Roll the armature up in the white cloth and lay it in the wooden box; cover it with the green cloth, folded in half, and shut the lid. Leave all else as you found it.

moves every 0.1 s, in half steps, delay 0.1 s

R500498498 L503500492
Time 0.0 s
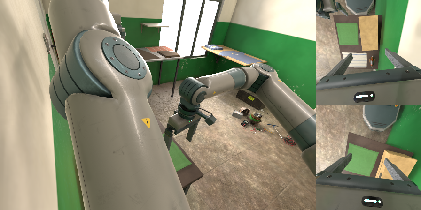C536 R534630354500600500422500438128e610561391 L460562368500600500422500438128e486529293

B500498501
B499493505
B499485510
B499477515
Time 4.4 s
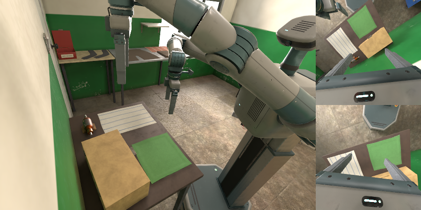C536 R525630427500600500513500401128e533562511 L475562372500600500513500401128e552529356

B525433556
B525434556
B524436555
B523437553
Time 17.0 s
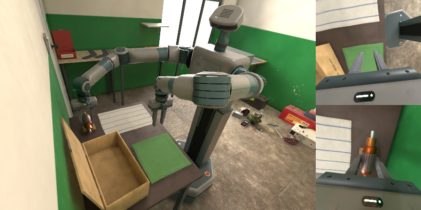C536 R408678429496600497413495450053e452591504 L516659418500600500587500549040e546555347

hold
R506488501
hold
hold
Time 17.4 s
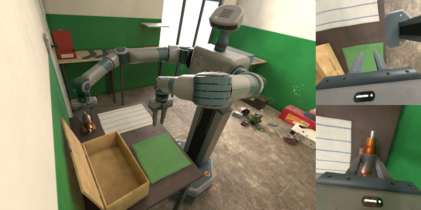C536 R408678428496600497413495450053e452591504 L517659418500600500587500549040e546555347

R513488507
R527490514
R550490527502500500500
R571492538
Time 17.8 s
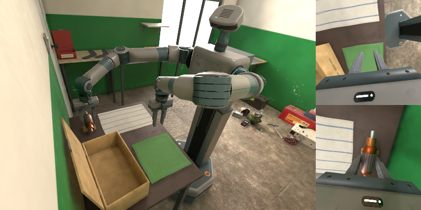C536 R412678431496600497413495450053e451591508 L517659418500600500587500549040e546555347

R590492550502500498500
R601492557
R605492560500500496500
R607494560e502494566
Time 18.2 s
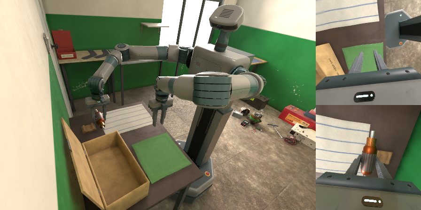C536 R429679440496600498413495450053e451590522 L517659418500600500587500549040e546555347

R609494560503500494500e504496563
R609494560e505498553
R609494560502502496500e507500555
R609496562502502496500e508500549
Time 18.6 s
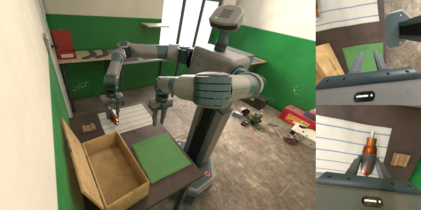C536 R448679451498600499413498450053e452589534 L517659418500600500587500549040e546555347

R603500559e508502543
R592504552502500496500e509512535
R565516536e506516521
R538526522e503518506
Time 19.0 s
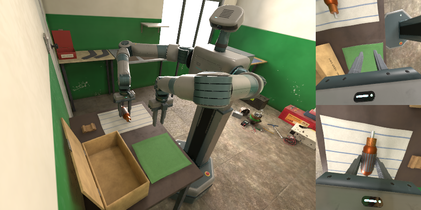C536 R464682460499600499413499451053e454591541 L517659418500600500587500549040e546555347

R517526508e501514494
R508518501e500514496
R504504498e500508496
Re500504498
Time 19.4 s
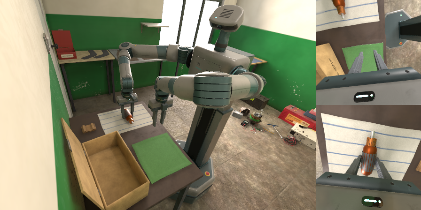C536 R465687461500600500413500451053e454593541 L517659418500600500587500549040e546555347

hold
hold
hold
R504500498500500500519
hold
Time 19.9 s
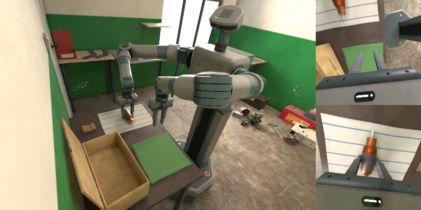C536 R465687461500600500413500451057e454593541 L517659418500600500587500549040e546555347

hold
R504498500
R502486500
R502470500
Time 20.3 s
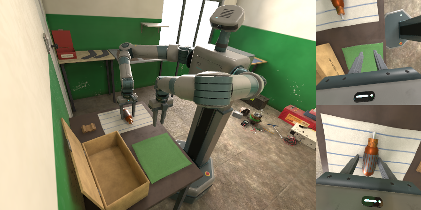C536 R466687461500600500413500451072e454593541 L517659418500600500587500549040e546555347

R504442504e499468506 L502500502
R507422513500500500491e501454516 L499504510
R516430544 L491518537
R529458581500500500492 L480534568
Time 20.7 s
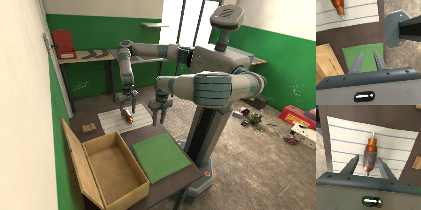C536 R466677462500600499413499451063e455587545 L516660419500600500587500549040e544557349

R537486608 L470544594
R540504618500500498491 L467550603e426546592
R541512620502500498500 L466550605e431546594
R542516616502500500495 L471552602e439550593
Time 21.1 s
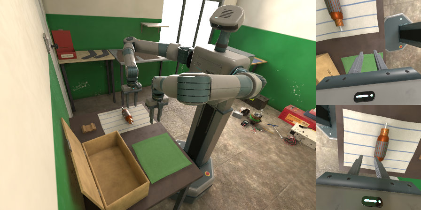C536 R472674481500600499413499451045e463587566 L511668435501600499587500549040e531564365

R543528604 L480562593502498502500e450556584
R542544588 L489572577
R537558560 L501574552
R527562533 L511570529
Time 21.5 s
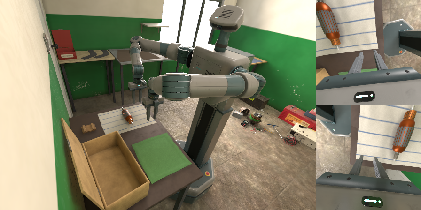C536 R479681499499600499413499451040e472590581 L507680451500600499587500550040e523575379

R517552512 L513552511
R510534501e495508491 L508534503
R504516498 L504516500
R502504500500500500492 L502506500500500500492
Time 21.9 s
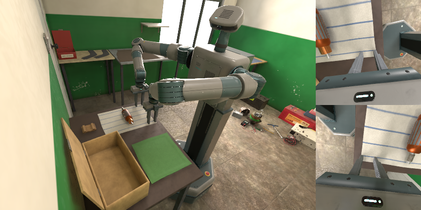C536 R482689502500600500413500451040e472592580 L509689454500600500587500550040e522580381

R498504498 L500506498
R494504497500500500490 L496506496500500500490
R490504495500500500490 L493506493500500500490
R491504493500500500490 L491506491500500500490
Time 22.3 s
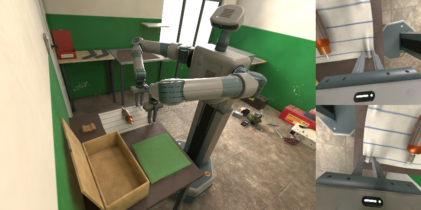C536 R482689501500600500413500450023e472592580 L508689454500600500587500549023e522580381

R491504493500500500493 L491506491
R491504493500500500490 L491506491500500502492
R489504493 L489506491
R489504493500502502495 L491506491
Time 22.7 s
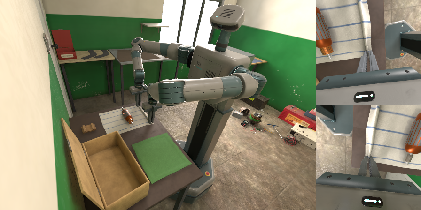C536 R480689500500600500413500450009e471592579 L507689453500600500587500549008e522580380

R489504493 L489506489
R490504495 L491506491
R492504495500500500500
hold
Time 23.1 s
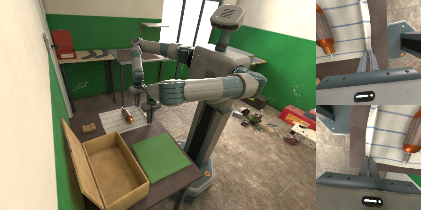C536 R478689499500600500413500451007e470592578 L505689452500600500587500549008e523581380

L498506496
hold
hold
R494494497 L495496493
R487482493 L487482489
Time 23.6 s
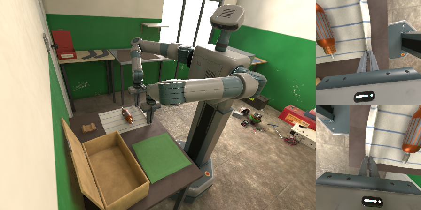C536 R478689499500600500413500451007e470592578 L505689452500600500587500549008e523580379

R475458486 L475458484
R468436479 L468436479500500500500
R456426472 L458426472
R447426467 L449428465
